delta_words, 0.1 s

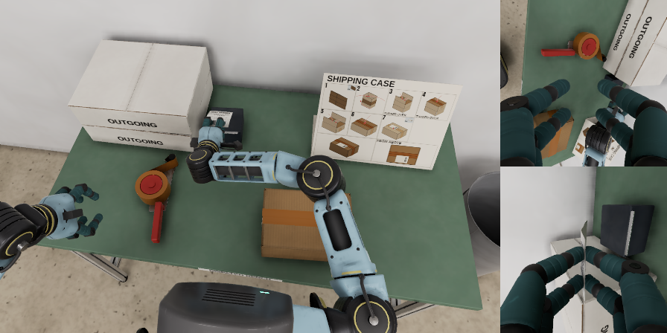R -124 837 638, 7 42 90, -3 91 -42, 0, tips 18 -5 130, 19 5 130, -19 4 131, -19 -5 130. L -371 685 300, 10 84 53, -16 -51 85, 28, tips 19 22 131, 19 -22 131, -19 -23 131, -19 22 131. Base. Camera 1062, -2 86 51, 100 2 0

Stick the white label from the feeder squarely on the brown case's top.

R up 1t500525483i500466472m500464470r500535472 L up 1 close 1t500500500i500500500m500500500r500500500 B500500500
